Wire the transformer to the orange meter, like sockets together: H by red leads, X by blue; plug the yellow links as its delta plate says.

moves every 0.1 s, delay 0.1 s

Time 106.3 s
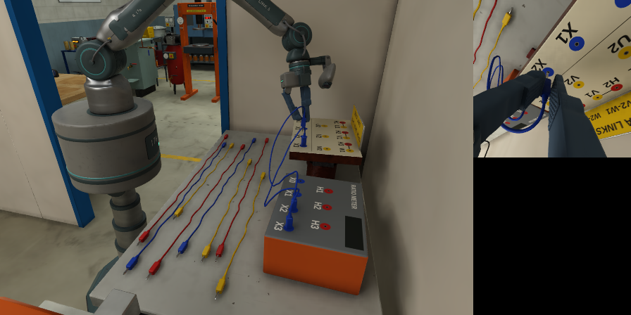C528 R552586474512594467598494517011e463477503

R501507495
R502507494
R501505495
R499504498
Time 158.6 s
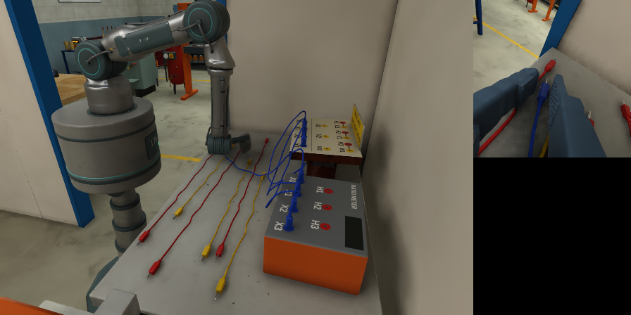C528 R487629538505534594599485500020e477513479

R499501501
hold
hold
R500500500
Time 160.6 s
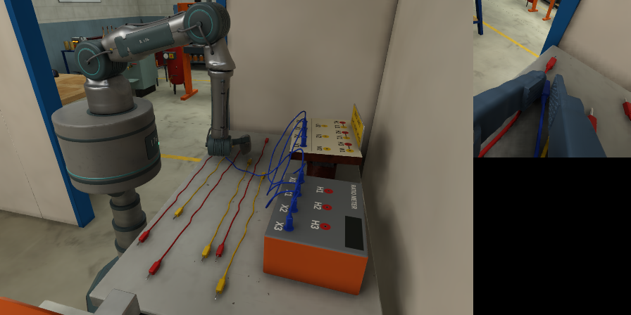C528 R487629537504534594599486501010e477513479

R509466497494488506500
R516462494491485508500
R522462492488484509500
R527464490483483509500
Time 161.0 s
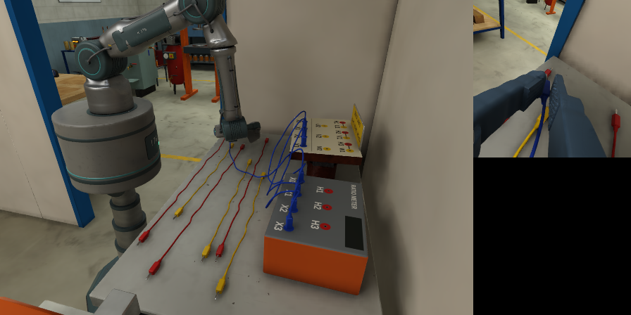C528 R491616535487542590598495517010e473499484

R529467488480484508500
R531470487477486506500
R532473485475488503500
R535475485472490500500
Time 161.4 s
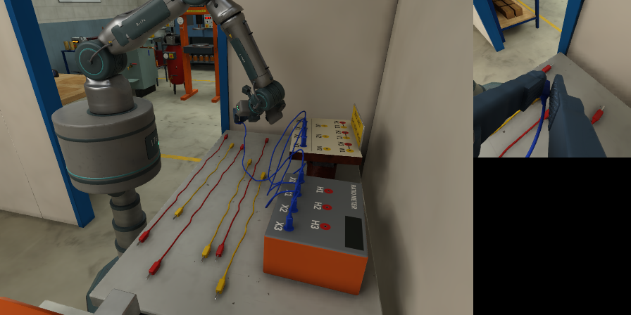C528 R503603530462561570592514537010e470488495

R536477485471492498500
R538479486471494494500
R538480486471496491500
R540480487471498488500
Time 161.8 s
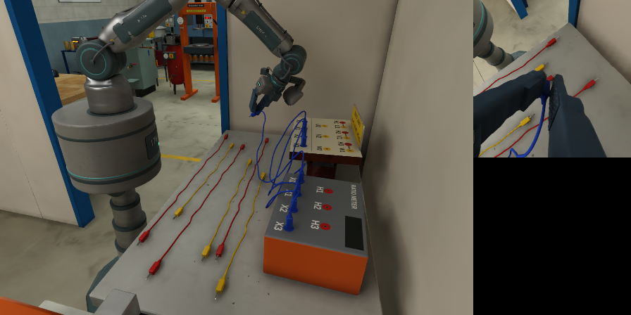C528 R518593524457583536588529539010e468484505

R541480488472500485500
R543482488475502482500
R544482488477503480500
R547485486479503478500
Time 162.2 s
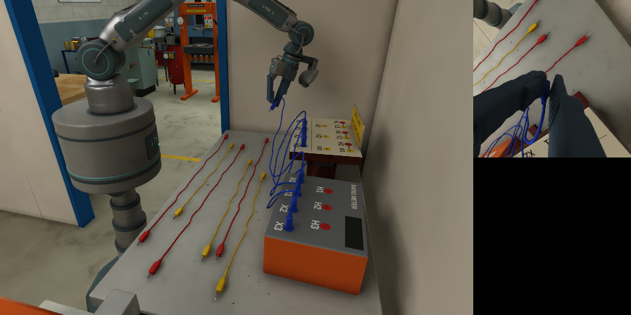C528 R535585518474597500593525528010e466481514

R548490486482503478500
R540499486486503481500
R529508487491503485500
R517513490494502489500
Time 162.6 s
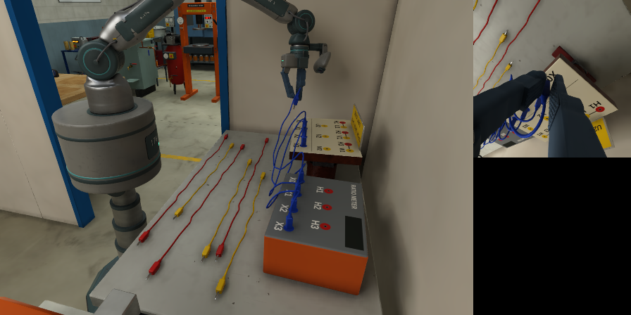C528 R554580512501597475598503519010e466481519

R508513492496501492500
R502510495498500495500
R500507496499500497500
hold
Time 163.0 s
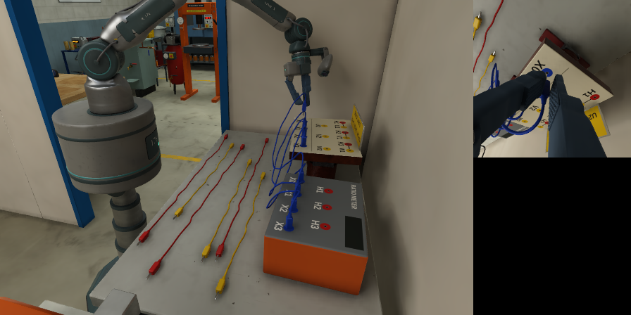C528 R560585509512594469598493517010e466482520

hold
hold
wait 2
R498500498
hold
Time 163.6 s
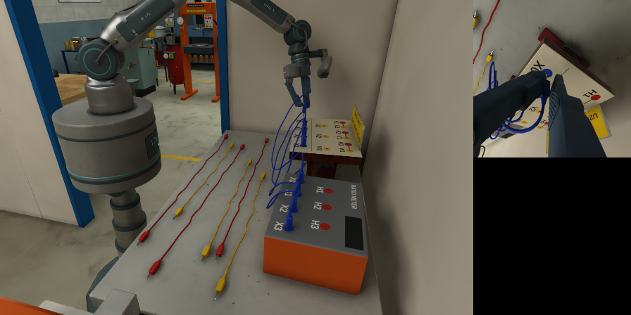C528 R560586509513594468598492517010e467482519

hold
R499498499
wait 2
R499498499503500502500
R500497500506500503500
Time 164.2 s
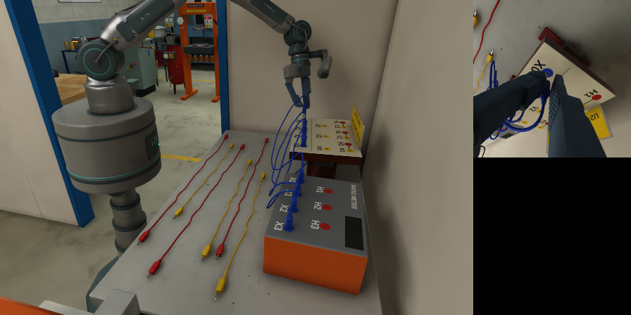C528 R560586508513594469598492517010e467482519

R500497500508500503500
R500497500507500503500
hold
hold
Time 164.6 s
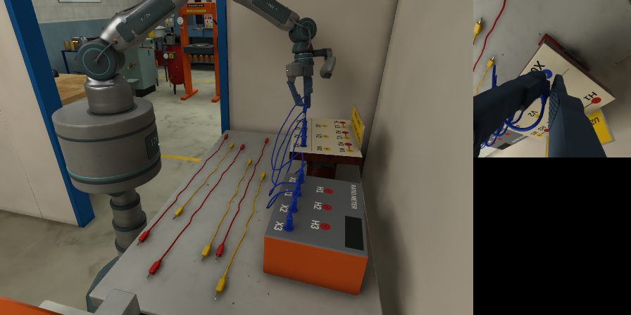C528 R560585508509597478599495516010e468483516

hold
R499504499
R500509497
R500510495
R500505496
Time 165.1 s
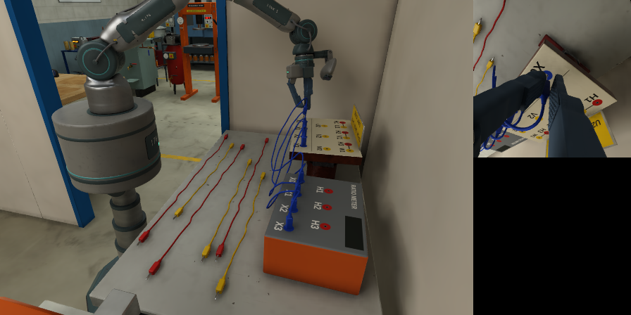C528 R560588508509597478599495516010e469485516

R499503498
R499505499
R499508499
R498510500
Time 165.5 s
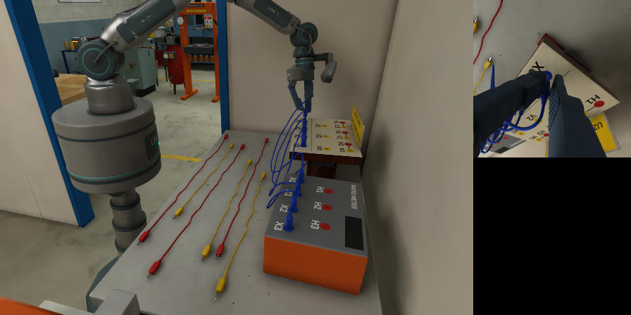C528 R561589507509597478599495516010e469485516

R498511500
hold
hold
R497502502
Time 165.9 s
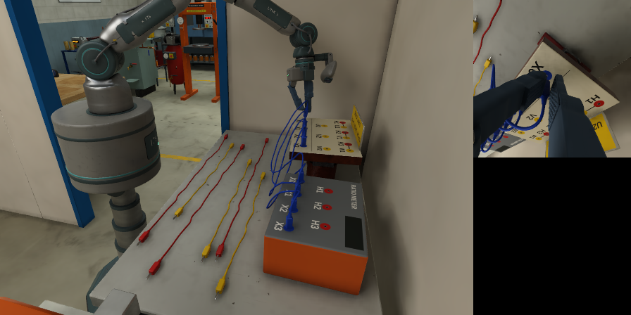C528 R561589507509597477599495516010e470486516

R496494504
R496490504
R496487503
hold
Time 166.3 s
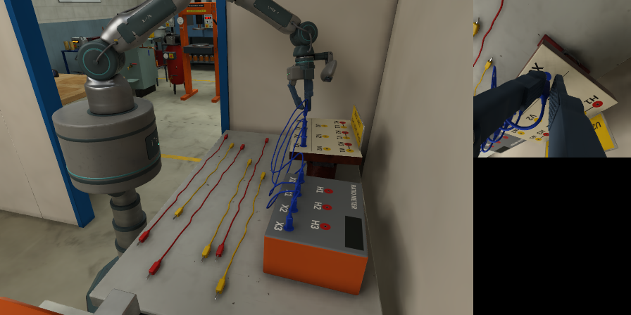C528 R561588508509597478599495516010e468485516

R498495501
hold
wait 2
R499499499
R500501498
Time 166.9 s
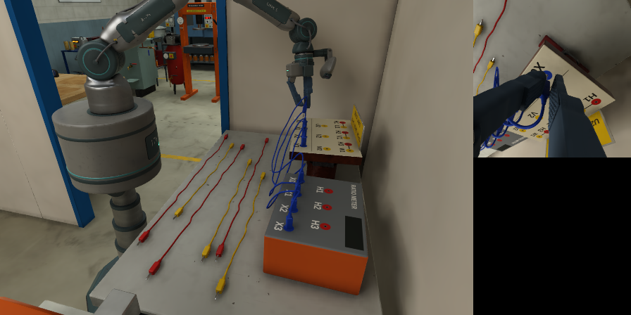C528 R560586509509597478599495516010e468483516

R501505496
R501507495
R500507495
R499505497
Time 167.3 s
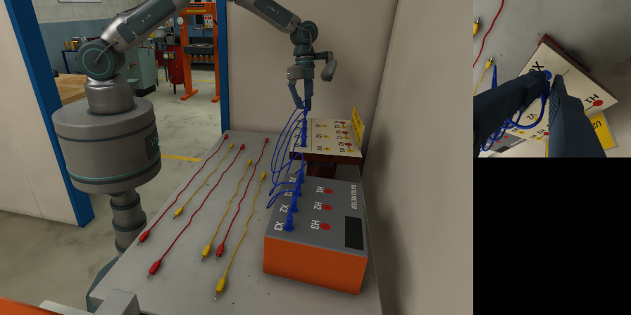C528 R561588507509597478599495516010e469485516

R499504499
R498505500
R498508500
R498510500
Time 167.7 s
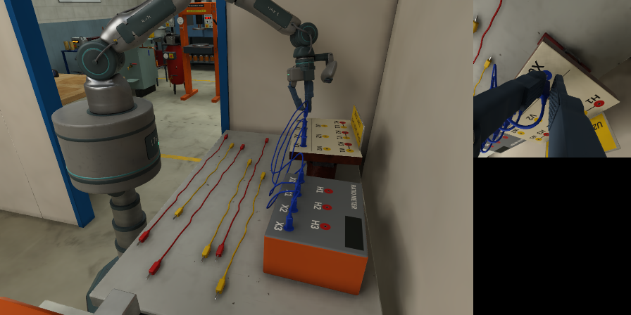C528 R561589507509597477599494516010e469486516

hold
hold
R498505500
R498500500
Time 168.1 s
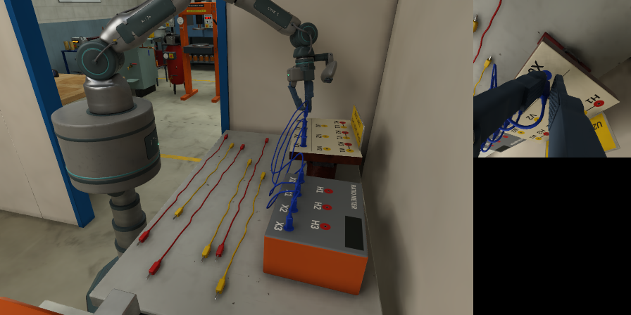C528 R561589507509597477599495516010e470486516

R498499500
hold
hold
R498500500
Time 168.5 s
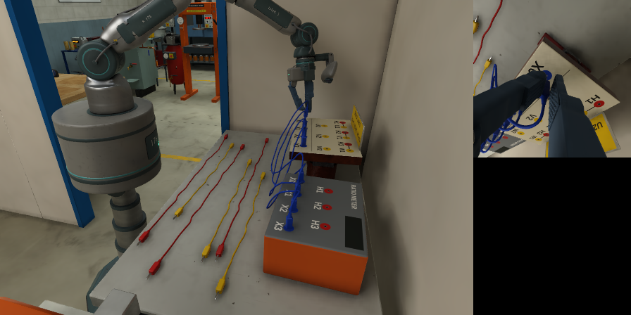C528 R561589507509597478599495516010e469486516

R498501500
R498502500
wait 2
R498503500
R499503500
hold
R498503499
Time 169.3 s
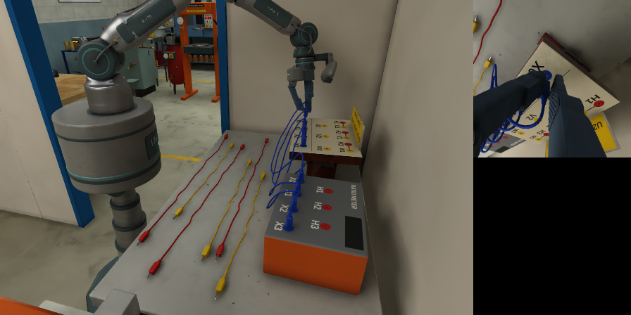C528 R561589507509597477599495516010e469486516

R497502499
R497502500
R497503501
R498503501
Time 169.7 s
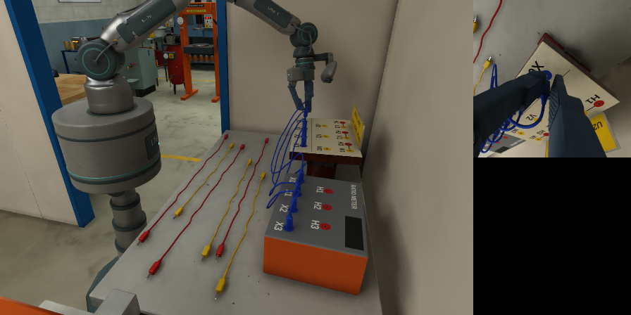C528 R561589507509597478599494516010e469485516

hold
R499502501
R499502500
R500503500
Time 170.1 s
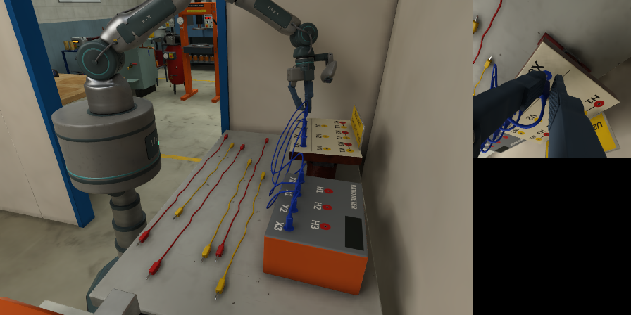C528 R561589507509597477599495516010e469486516

R500503499
R500502498
hold
R499502498
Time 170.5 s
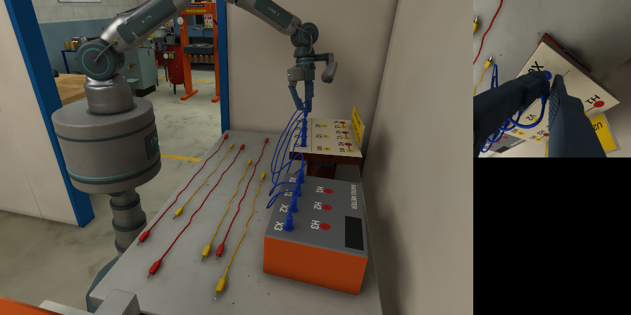C528 R561589507508597478599495516010e470486516

R498501498
R498499499
R498500499
R499502499
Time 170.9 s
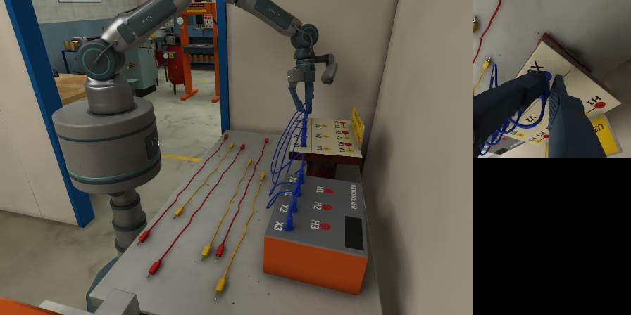C528 R561590506509597478599495516010e470486515

R499503499
R499503500501500500500
R499504500
hold
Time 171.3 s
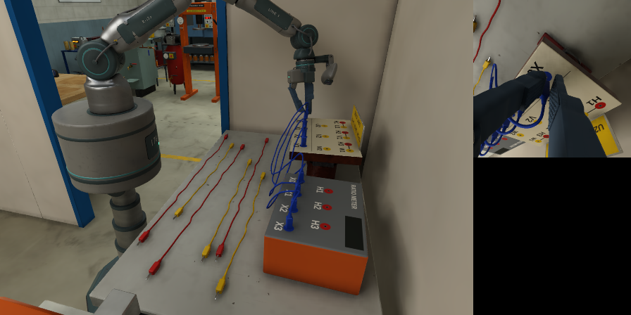C528 R561590506509597478599495516010e470486515

hold
R499504499500500499500
hold
R499503499500500500500
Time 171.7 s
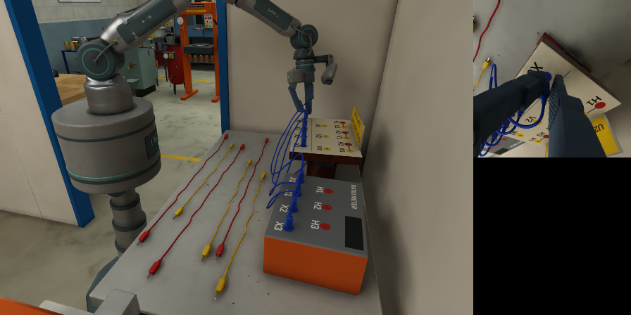C528 R561591506510597478599494516010e470486515

R499499499500500500500
hold
hold
hold
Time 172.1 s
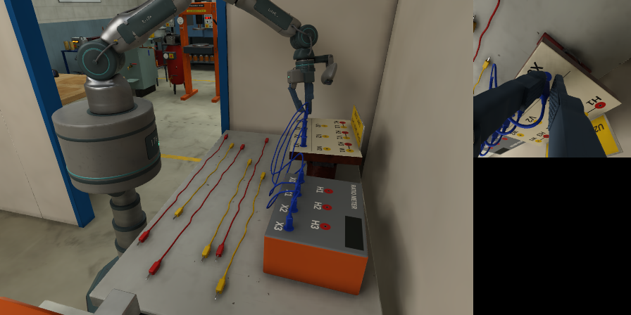C528 R561591506509597477599494516010e470486515

hold
R500505500
R500510500500500500500
R500516500
R500521499
R499523499
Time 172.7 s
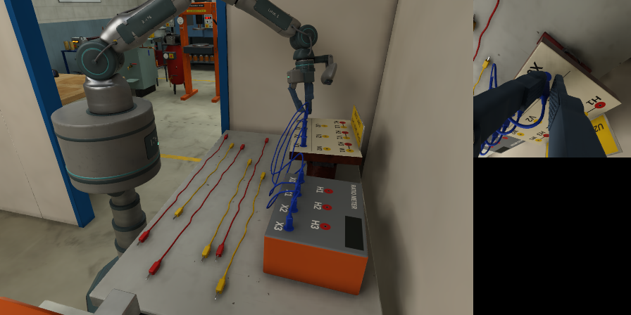C528 R561591507510597476599494516010e470487516

R499524499
hold
R499523499503499502500
R499518499
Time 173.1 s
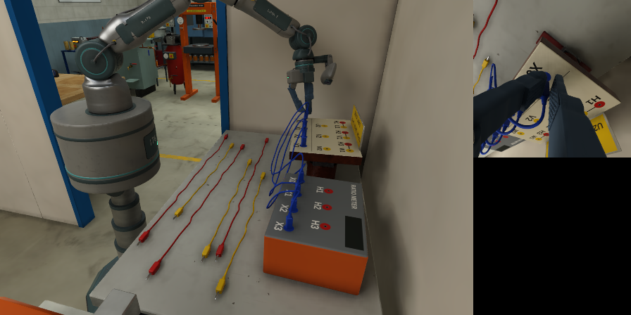C528 R562591507510596475599493515010e471488516

R499512498
R499510498
R499508498
hold
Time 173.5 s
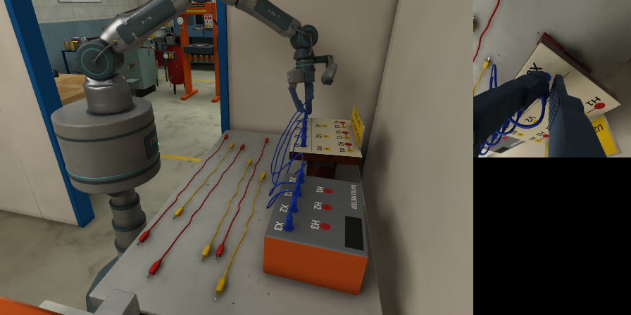C528 R562591507509597477599495516010e471488516

hold
R499499499500500500500
hold
hold
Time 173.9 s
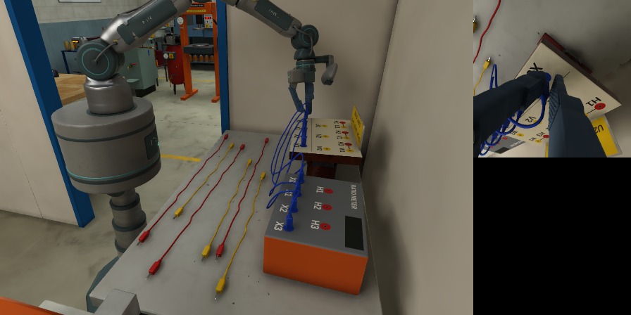C528 R562591507508597477599496516010e471488516

hold
R498498499500500500500
hold
hold
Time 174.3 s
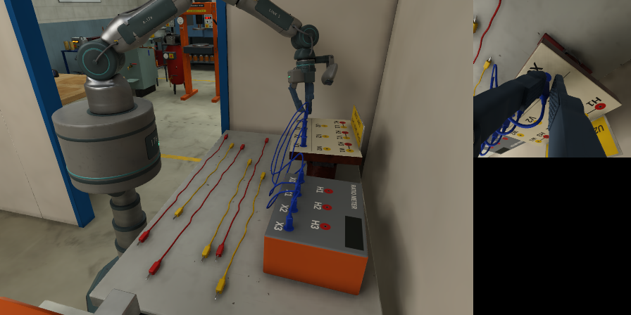C528 R561591507508597477599496516010e470487516

hold
R498499499500500500510
R499503499500500499508
R500507498501500499500
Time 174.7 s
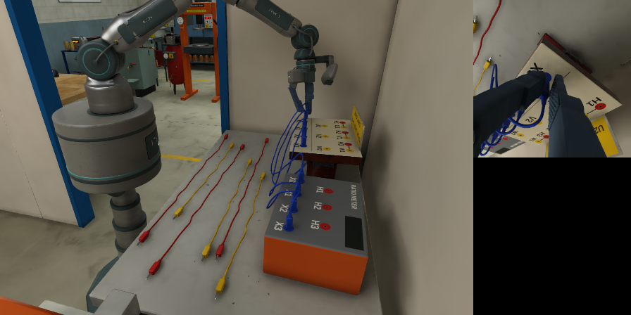C528 R561591507508597477599496516014e470487516

R500506499
hold
R500498500
R500497500499499500500
